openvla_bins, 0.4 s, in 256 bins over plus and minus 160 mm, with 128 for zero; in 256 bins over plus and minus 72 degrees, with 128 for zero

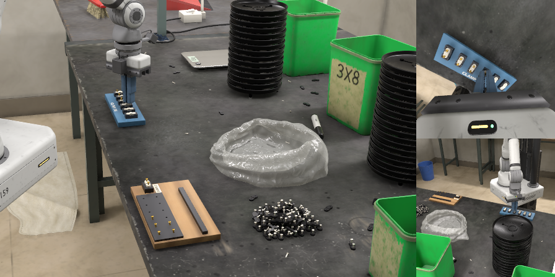R -207 -107 1611, -4 91 41, 83 25 -49, 4. Camera 1385, 3 -91 -42

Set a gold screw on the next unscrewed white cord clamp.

128 127 127 128 128 128 43
